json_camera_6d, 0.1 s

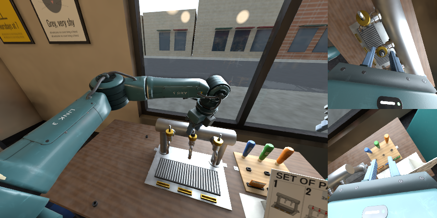R 513 65 334, 31 52 80, 82 29 -50, 31. L 126 89 467, -14 72 68, 83 -29 48, 41. Base. Head 15 30. Camera 606, 0 -86 -51
{"right": {"position": [0.513, 0.065, 0.334], "rotation": [0.491, -0.802, 0.339, 0.816, 0.287, -0.502], "gripper": 0.031}, "left": {"position": [0.126, 0.089, 0.467], "rotation": [-0.542, -0.630, 0.556, 0.829, -0.292, 0.477], "gripper": 0.041}, "base": [0.000, 0.000, 0.000], "head": [0.267, 0.531]}

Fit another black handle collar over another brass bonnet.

{"right": {"position": [0.513, 0.065, 0.334], "rotation": [0.491, -0.802, 0.339, 0.816, 0.287, -0.502], "gripper": 0.031}, "left": {"position": [0.121, 0.064, 0.457], "rotation": [-0.524, -0.645, 0.556, 0.841, -0.287, 0.459], "gripper": 0.051}, "base": [0.000, 0.000, 0.000], "head": [0.267, 0.531]}
